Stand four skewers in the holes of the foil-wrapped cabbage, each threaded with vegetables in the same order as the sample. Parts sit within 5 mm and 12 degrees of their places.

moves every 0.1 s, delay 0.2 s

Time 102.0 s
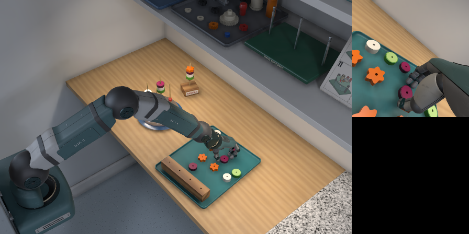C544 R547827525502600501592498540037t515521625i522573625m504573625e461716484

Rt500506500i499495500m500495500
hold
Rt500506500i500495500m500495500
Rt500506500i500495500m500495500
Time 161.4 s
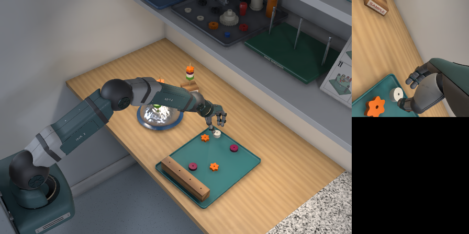C544 R542819559521597486560499580034t515522624i521572626m504571626e455721498

hold
R500508499
R499516498
R499516499
R500509500
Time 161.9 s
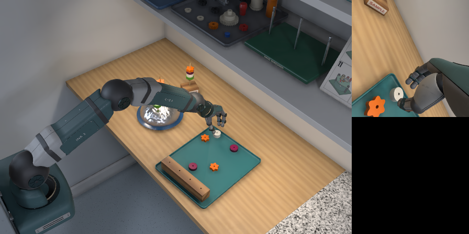C544 R542821559521597486560499580034t515522624i521572626m504571626e456723499

R500504500
R500502499
R497501496
R495500494
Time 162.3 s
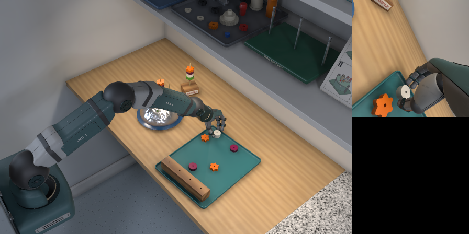C544 R542825559521597486560499580034t515522624i521572626m504571626e456724499

R495499494
R497500495
R499502498
R500503500
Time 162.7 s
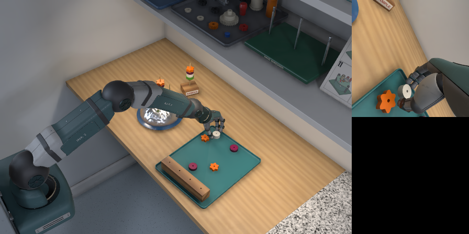C544 R540825556521597486560499580034t515522624i521572626m504571626e455722498

R501504501
R501505501
R500504500
hold
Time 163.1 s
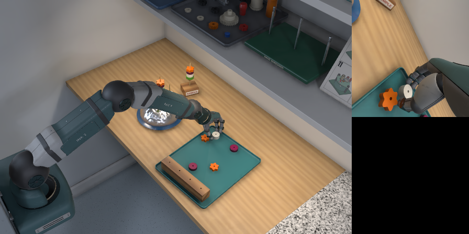C544 R540826556521597486560499580034t515522624i521572626m504571626e456723498

hold
Rt500505500i500494500m500494500
R500501499500500500500
Rt500505500i500494500m500494500
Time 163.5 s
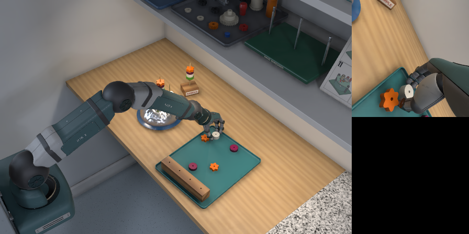C544 R540827557521597486560498580032t515523624i521571626m504570626e456723498

Rt500499500i500494500m500499500
Rt500499500i500493500
Rt500503499i500498499m500498499
Rt501509498i500497498m500496498
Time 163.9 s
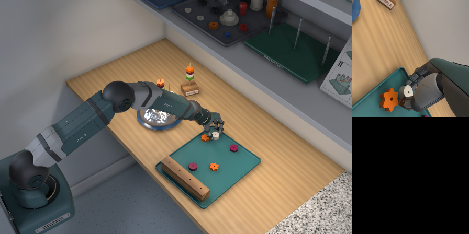C544 R540826556522597486560498580027t515524625i521565626m504566626e456723498

Rt501513497i500495498m500495498
R500501500t501511498m500496499
hold
Ri500494498
